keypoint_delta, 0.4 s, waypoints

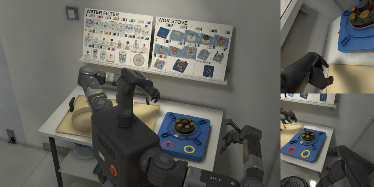R 410 1108 1199, -49 86 9, 36 11 92, 96, tips 15 -12 123, 21 106 124, 4 106 125, -13 107 122, -28 104 102. L 77 1192 1676, -14 95 27, -90 -1 -43, 18, tips 15 -24 124, 15 -71 125, 7 -43 74, -10 -41 65, -21 -39 60. Base. Camera 1309, 0 56 83, 100 0 0

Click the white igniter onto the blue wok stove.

R500500500 L399538621486498492486497509t500500500i500501500m500500500r500500500l500500500 B500500500
